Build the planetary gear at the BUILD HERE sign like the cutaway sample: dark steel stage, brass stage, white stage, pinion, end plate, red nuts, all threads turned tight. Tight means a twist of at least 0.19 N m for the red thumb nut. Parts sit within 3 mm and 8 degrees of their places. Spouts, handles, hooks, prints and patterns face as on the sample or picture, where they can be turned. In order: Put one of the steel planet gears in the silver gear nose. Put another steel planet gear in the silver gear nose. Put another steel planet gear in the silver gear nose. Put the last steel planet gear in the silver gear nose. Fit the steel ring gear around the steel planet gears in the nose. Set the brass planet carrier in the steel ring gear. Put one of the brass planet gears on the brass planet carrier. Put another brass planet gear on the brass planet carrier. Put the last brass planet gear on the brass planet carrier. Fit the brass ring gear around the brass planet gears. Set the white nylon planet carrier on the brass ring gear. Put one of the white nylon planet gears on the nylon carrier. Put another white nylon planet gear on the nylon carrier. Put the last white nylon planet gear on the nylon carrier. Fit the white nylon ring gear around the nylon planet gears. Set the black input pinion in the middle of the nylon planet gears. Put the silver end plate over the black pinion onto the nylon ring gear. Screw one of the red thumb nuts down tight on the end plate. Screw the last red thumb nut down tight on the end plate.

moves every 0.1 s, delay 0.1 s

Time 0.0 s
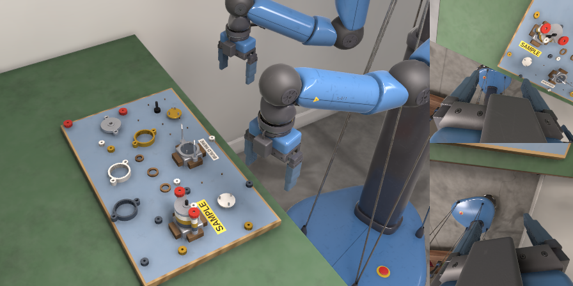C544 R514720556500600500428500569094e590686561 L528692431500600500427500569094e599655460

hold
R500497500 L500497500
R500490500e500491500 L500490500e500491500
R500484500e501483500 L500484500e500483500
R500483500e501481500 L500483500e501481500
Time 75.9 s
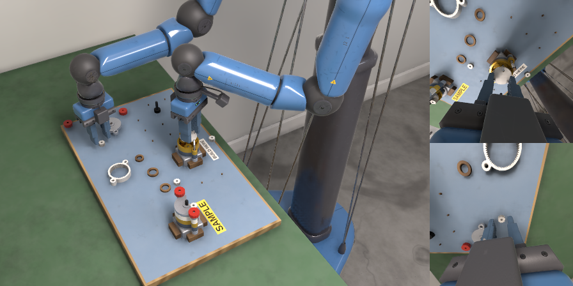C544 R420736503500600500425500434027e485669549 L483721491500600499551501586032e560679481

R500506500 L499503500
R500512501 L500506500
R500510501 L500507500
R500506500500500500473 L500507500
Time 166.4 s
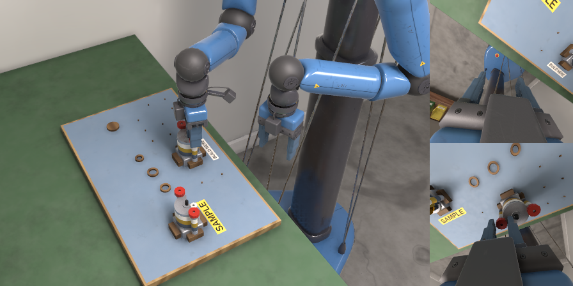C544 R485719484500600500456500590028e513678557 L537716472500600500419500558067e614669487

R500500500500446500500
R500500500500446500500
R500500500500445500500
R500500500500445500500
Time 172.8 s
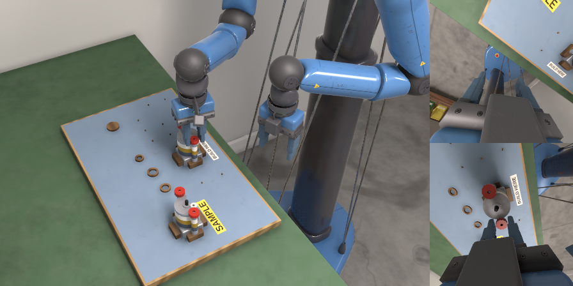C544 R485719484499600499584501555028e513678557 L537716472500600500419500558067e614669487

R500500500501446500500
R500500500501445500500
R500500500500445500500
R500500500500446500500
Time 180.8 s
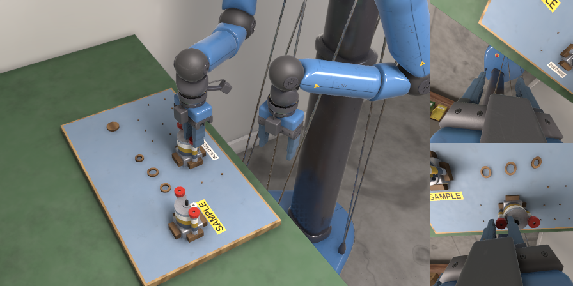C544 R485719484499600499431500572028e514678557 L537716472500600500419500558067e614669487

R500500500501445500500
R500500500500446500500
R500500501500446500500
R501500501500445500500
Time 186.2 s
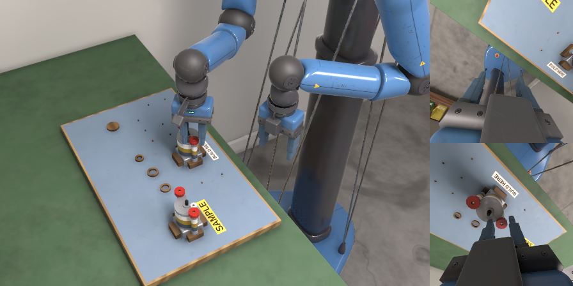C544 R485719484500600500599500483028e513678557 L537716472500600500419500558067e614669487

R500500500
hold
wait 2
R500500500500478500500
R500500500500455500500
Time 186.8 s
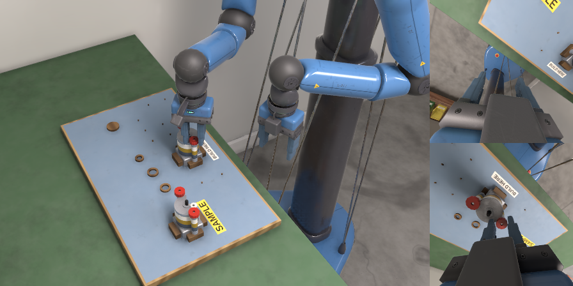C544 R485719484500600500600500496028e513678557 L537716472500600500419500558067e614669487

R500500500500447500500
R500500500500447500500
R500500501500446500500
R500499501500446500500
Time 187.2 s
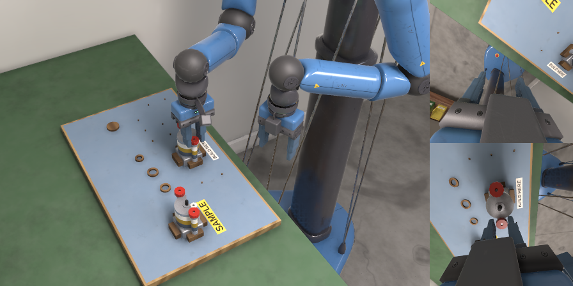C544 R485720484500600500572500570028e513678557 L537716472500600500419500558067e614669487

R500499500500447500500
R500500500500447500500
R500500500500446500500
R500500500500446500500
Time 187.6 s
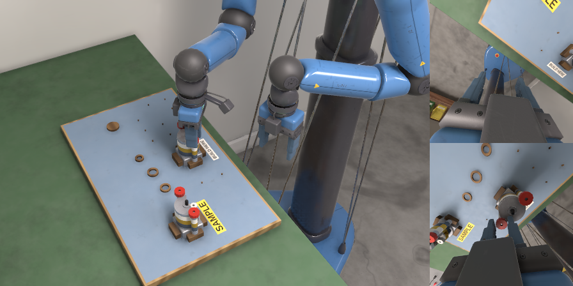C544 R485719484500600500509500600028e513678557 L537716472500600500419500558067e614669487

R500500500500447500500
R500500500500447500500
R500500500500446500500
R500499500500446501500
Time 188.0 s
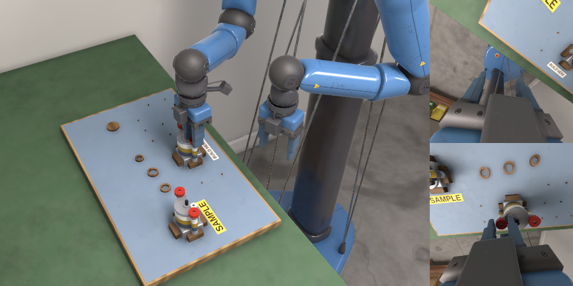C544 R485720484500600499427500568028e513678557 L537716472500600500419500558067e614669487

R500499500500447501500
R501500500501447500500
R500500500501446500500
R500500500500446500500
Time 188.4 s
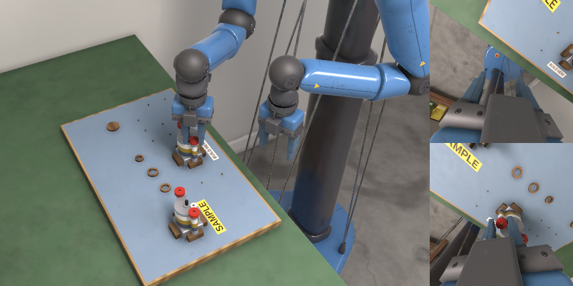C544 R485719484500600500400500494028e513678557 L537716472500600500419500558067e614669487

R500500500500447500500
R500500500500447500500
R500499500500447500500
R500499500500446500500
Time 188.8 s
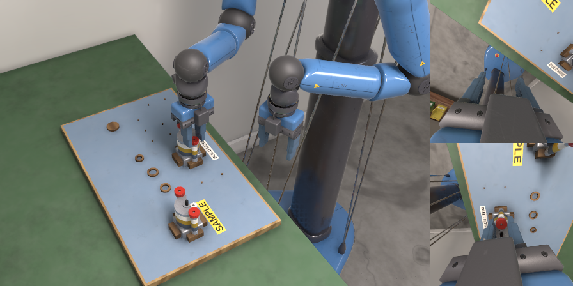C544 R485720484500600500428500431028e513678557 L537716472500600500419500558067e614669487

R500500500500446501500
R500500500500447501500
R500500500500446500500
R500500500500449500491
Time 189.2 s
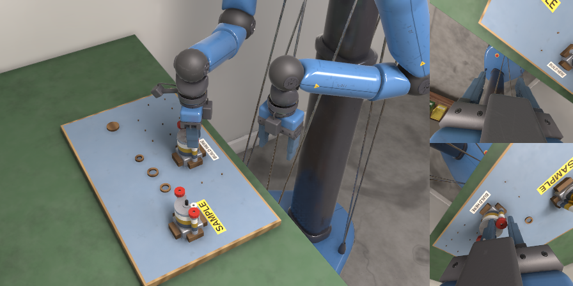C544 R485719484500600500511500401028e513678557 L537716472500600500419500558067e614669487

R500500501500464500500
R500500500500480500500
R500500500500491500500
hold
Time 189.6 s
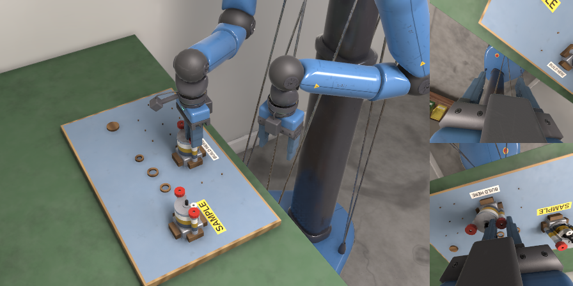C544 R485720484500600500546500411024e513678557 L537716472500600500419500558067e614669487

R500500500500500500493
R500500500500500500504
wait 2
R500500500500523500500
R500500500500546500500
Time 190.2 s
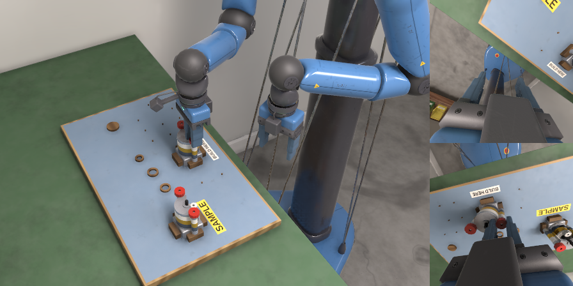C544 R485720484500600500535500406023e513678557 L537716472500600500419500558067e614669487

R500500500500553500500
R500500500500553500500
R500500500500554500500
R500500500500554500500
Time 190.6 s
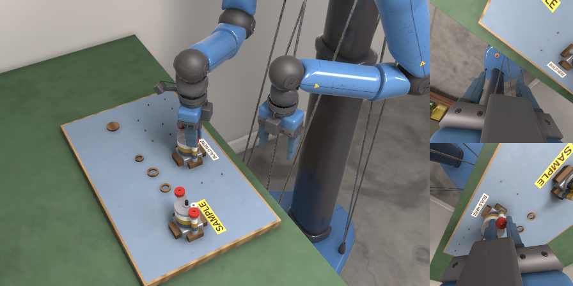C544 R485720484499600500465500406023e513678557 L537716472500600500419500558067e614669487

R500500500499554500500
R500500500499554500500
R500500500500554500500
R500500500500553500500
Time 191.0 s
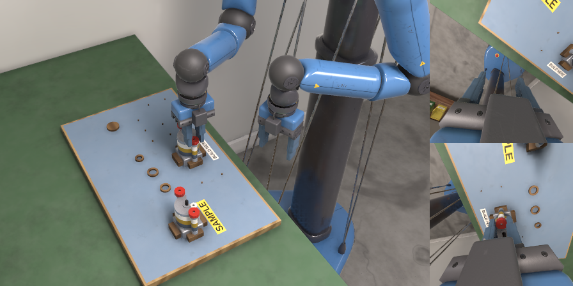C544 R485720484500600500404500471023e513678557 L537716472500600500419500558067e614669487

R500500500499553500500
R500500500499554500500
R500500500500555500500
R500500500500554500500
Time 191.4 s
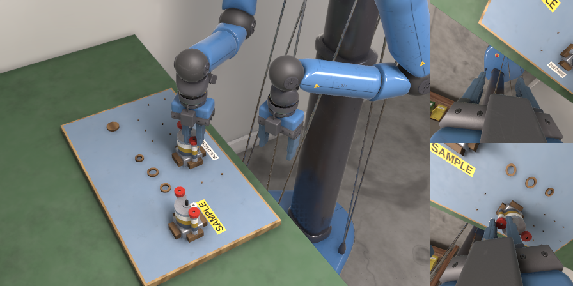C544 R485720484499600500408500540023e514678557 L537716472500600500419500558067e614669487

R500500500500554500500
R500500500500554500500
R500500500499554500500
R500500500499554500500
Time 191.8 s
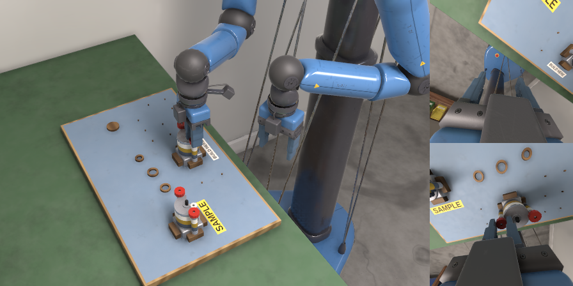C544 R485720484499600500466500594023e514678557 L537716472500600500419500558067e614669487

R499500500499555500500
R500500500499555500500
R500500500499554500500
R500500500499555500500
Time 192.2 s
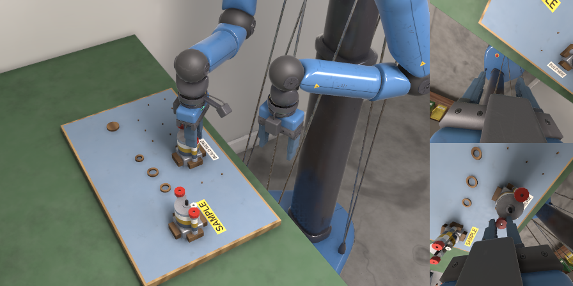C544 R485720484499600500545501589024e513678557 L537716472500600500419500558067e614669487

R499500500500555500500
R500500500500552500500
R500500500499538500500
R500500500500522500500
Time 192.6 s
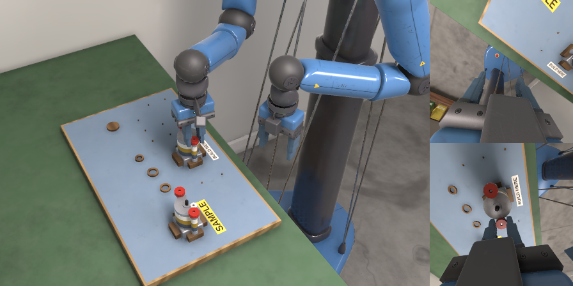C544 R485720484499600500595501530025e514678557 L537716472500600500419500558067e614669487

R500500501500510500500
hold
hold
R500499500500516500500
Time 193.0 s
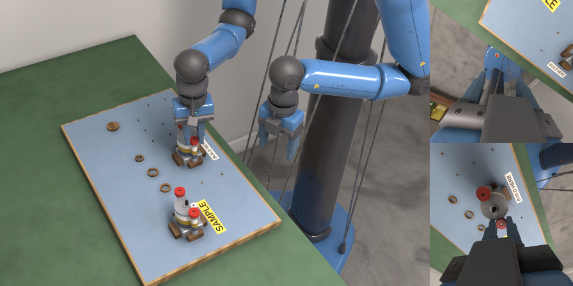C544 R485720484499600500598501522024e514678557 L537716472500600500419500558067e614669487

R500499500500530500500
R500500500500527500500
R500500500500518500500
R500500500500510500500
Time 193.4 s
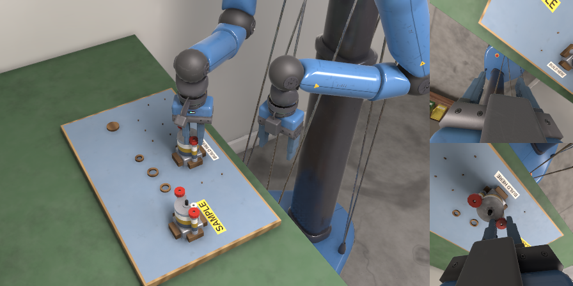C544 R485720484499600500599501487024e513678557 L537716472500600500419500558067e614669487

hold
hold
R500500500500501500510
R500500500500501500504
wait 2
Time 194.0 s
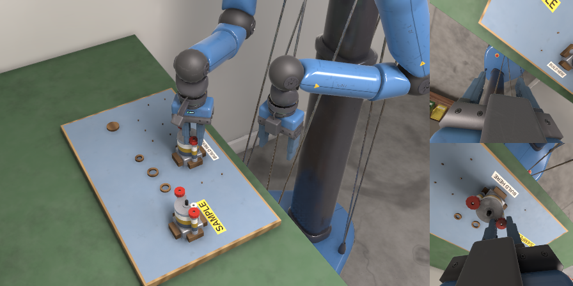C544 R485720484499600500599501484024e513678557 L537716472500600500419500558067e614669487

R500498500
R500492500
R500487501
R499487503500499500500
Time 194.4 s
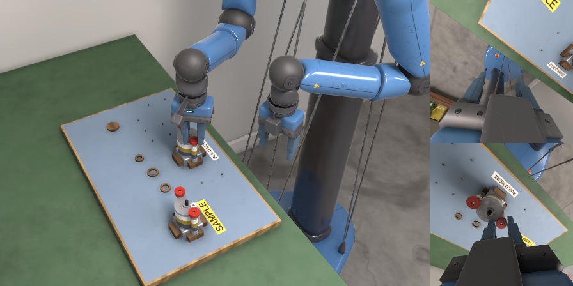C544 R485717484499600500599501483028e513678557 L537716472500600500419500558067e614669487

R496491507500496500500
R490496517500492500500
R484499528500488500500
R479499534500484500500
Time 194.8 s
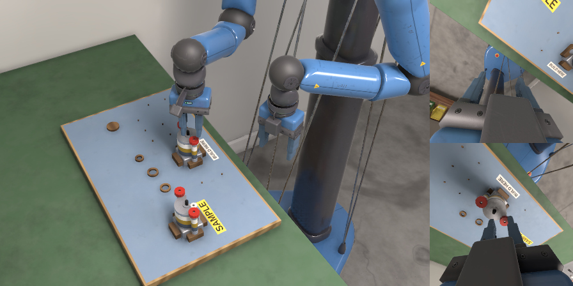C544 R483714488499600500599501489028e513678559 L537716472500600500419500558067e614669487

R478500537500483500500
R478500538501483500500
R478500537501482500500
R479500534500483500500
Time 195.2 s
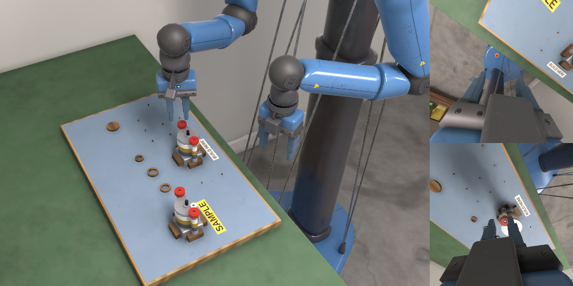C544 R473714504500600500599500514028e516679567 L537716473500600500419500558067e614669487

R481501531500486500500
R487503521501490500500
R493505511501495501500
R497503504500498501500
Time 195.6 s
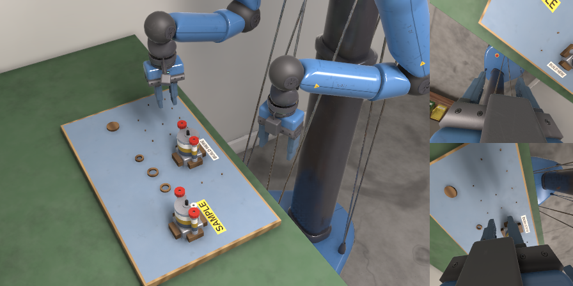C544 R466715516501600500594500535028e518679572 L537716472500600500419500558067e614669487

hold
hold
hold
hold
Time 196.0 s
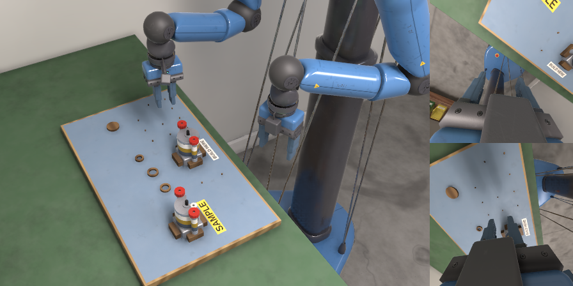C544 R465716517500600499593500536028e519679572 L537716472500600500419500558067e614669487

hold
R500500500
hold
hold
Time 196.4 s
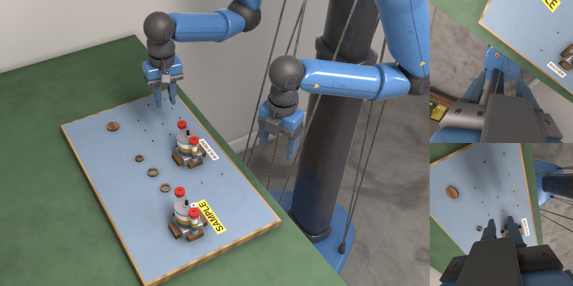C544 R465716517500600500593500536028e519679572 L537716472500600500419500558067e614669487

hold
hold
hold
hold
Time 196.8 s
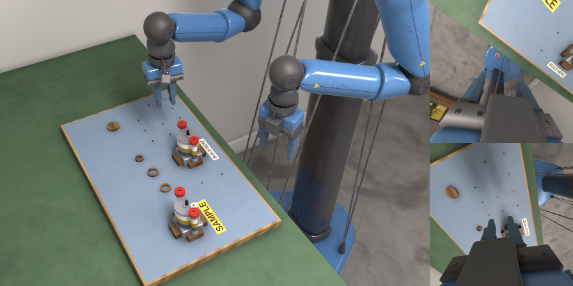C544 R465716517500600500593500536028e519679572 L537716472500600500419500558067e614669487

done
